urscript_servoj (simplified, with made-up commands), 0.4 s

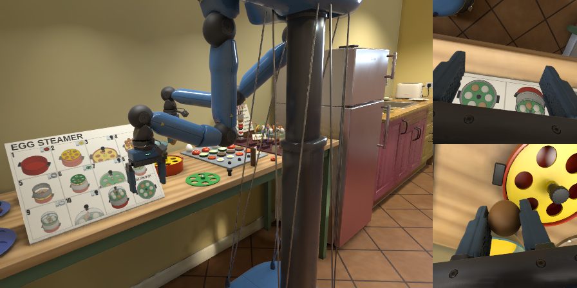R joints -45 41 59 0 -100 12, 494 199 141, 0 -1 -100, -55 84 -1, 37. L joints 82 -6 122 0 -115 -82, 121 513 107, 0 1 -100, 0 100 1, 94. Torso joints 809. Base. Camera -671 848 446, 76 -60 -25, -63 -77 -5
right: servoj([-0.7896, 0.7211, 1.0259, -0.0070, -1.7483, 0.2074])
right: rq_move(154)
left: servoj([1.4330, -0.1130, 2.1235, -0.0006, -2.0047, -1.4343])
left: rq_move(0)
set_torso([0.809])
set_base([0.000, 0.000, 0.0000])

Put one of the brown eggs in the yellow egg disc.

right: servoj([-0.7918, 0.7261, 1.0156, -0.0083, -1.7450, 0.2095])
right: rq_move(165)
left: servoj([1.4338, -0.1090, 2.1171, -0.0003, -2.0037, -1.4349])
set_base([0.000, 0.053, -0.0020])
